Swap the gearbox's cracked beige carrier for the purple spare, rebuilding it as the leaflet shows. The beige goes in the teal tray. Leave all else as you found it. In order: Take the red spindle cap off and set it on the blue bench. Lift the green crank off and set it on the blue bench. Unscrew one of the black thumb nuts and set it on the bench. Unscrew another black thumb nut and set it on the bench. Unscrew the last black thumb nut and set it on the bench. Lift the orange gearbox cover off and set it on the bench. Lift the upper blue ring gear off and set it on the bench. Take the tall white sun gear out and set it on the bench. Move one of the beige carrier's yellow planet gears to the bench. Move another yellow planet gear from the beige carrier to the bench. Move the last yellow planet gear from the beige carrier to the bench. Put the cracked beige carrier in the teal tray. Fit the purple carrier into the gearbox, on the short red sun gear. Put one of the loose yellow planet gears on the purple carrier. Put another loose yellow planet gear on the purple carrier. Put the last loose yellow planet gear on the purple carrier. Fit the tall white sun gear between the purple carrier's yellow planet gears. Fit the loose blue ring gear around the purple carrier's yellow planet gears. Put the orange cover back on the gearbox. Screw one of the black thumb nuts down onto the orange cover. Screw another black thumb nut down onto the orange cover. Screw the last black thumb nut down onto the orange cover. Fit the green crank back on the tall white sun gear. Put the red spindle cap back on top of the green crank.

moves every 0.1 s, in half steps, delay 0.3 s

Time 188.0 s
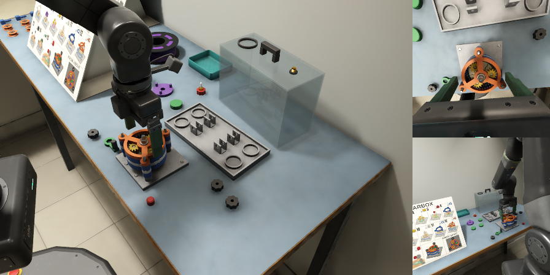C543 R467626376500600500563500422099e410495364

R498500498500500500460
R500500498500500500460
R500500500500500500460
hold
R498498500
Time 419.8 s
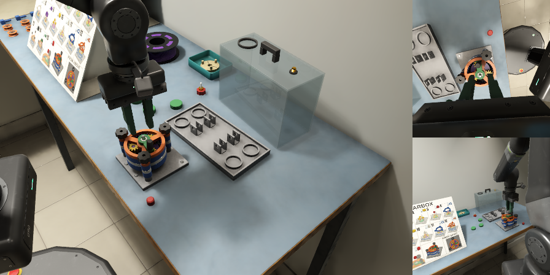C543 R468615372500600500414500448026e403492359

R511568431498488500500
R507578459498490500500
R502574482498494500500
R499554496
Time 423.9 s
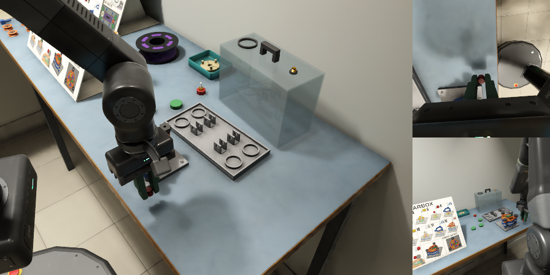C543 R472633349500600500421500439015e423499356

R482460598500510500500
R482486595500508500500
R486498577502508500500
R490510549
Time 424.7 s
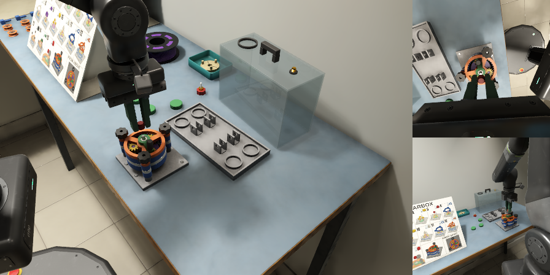C543 R467616376500600500414500449015e402492360

hold
hold
R498508500
R498518500
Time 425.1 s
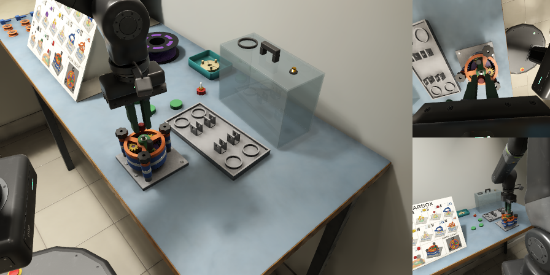C543 R467617376500600500413500450015e404493361

R500524500
R500522500
R498518500
R498514500
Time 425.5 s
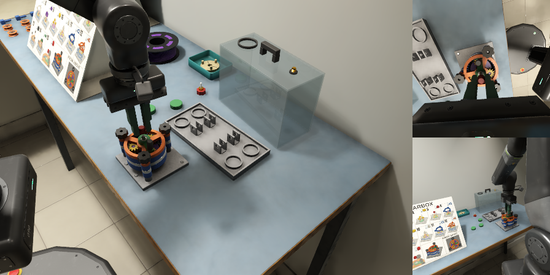C543 R467620376500600500413500450015e405493361

hold
hold
hold
hold
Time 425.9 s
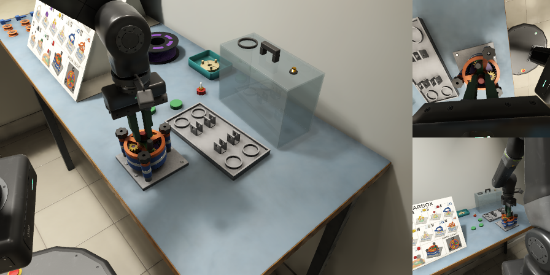C543 R467623376500600500413500450015e408494363

R498508500
R498514500
R498518500
R498524500
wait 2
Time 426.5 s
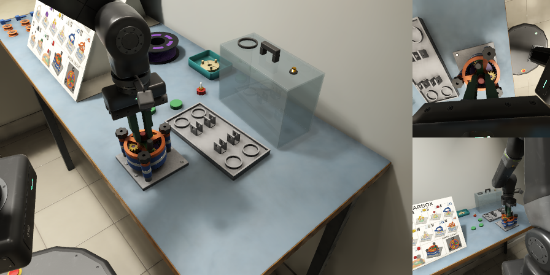C543 R467623376500600500414500450015e409494363

R498516502
R498510502
R498502502
R498496500
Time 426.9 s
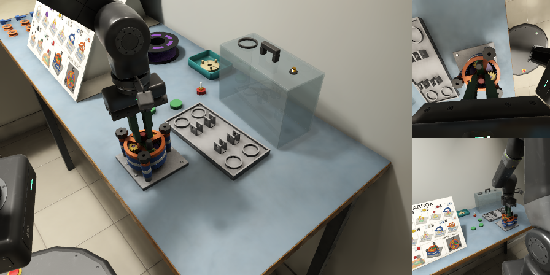C543 R467624376501600500414501450015e409494363

hold
hold
R498496502500500500512
hold
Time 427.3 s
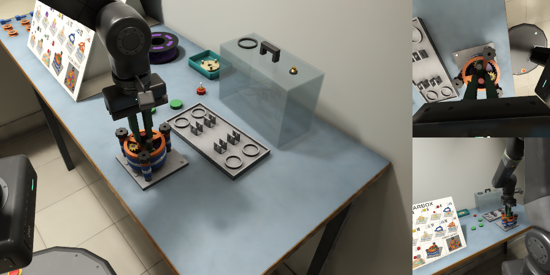C543 R467624376500600500413500450015e408495363

hold
R498496500
hold
hold
hold
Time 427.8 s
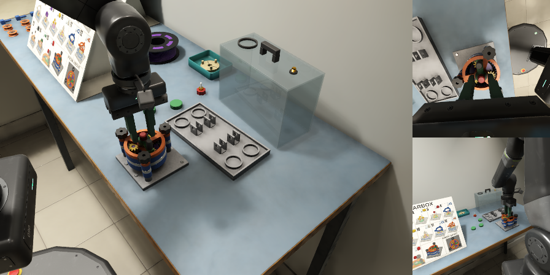C543 R467623376500600500413500450027e408494363

hold
R500488500
R498476500500498500540
R496464498500486500540
R493458493500470500540
R487458490500438500540
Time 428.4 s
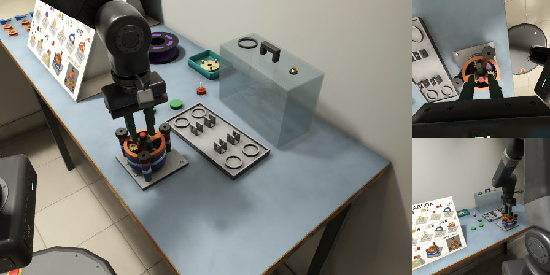C543 R467622376500600500413500450027e408494363

R484464486500410500540
R482468484500398500537
R480468483500394500500
R480468485500392500500
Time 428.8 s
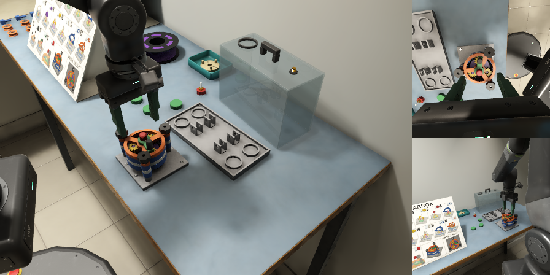C543 R466614375500600500429500430073e400492359

R480470485500394500500
R482472486500402500500
R485474488498416500500
R489482491498438500500
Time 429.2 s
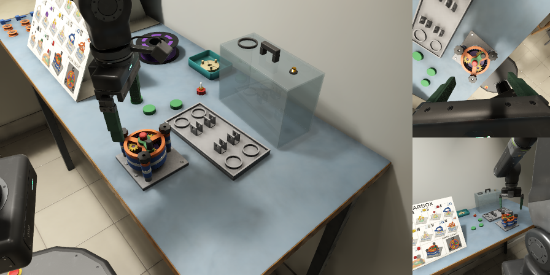C543 R462607372500600500498500400110e392490354

R493488495500462500500
R496494498500482502500
hold
R500500500500500500500
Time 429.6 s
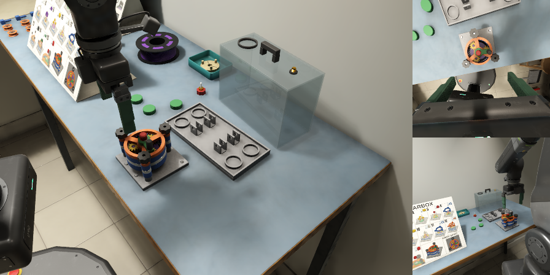C543 R459602369500600500556500417110e386489351

hold
hold
hold
hold
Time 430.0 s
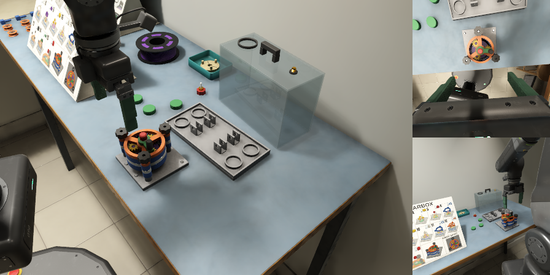C543 R458601369500600500563500422110e385489350

hold
hold
hold
hold
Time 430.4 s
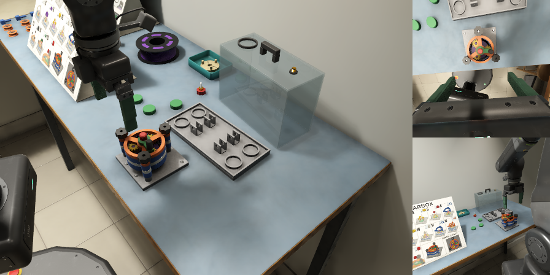C543 R458601369500600500563500422110e385489350

hold
hold
hold
hold
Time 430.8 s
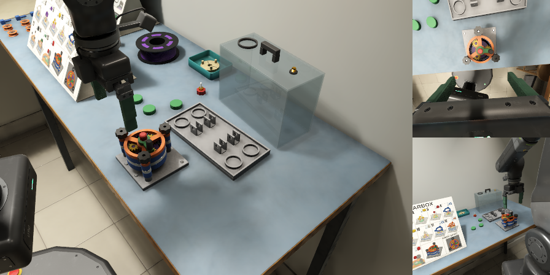C543 R458601369500600500563500422110e385489350

done
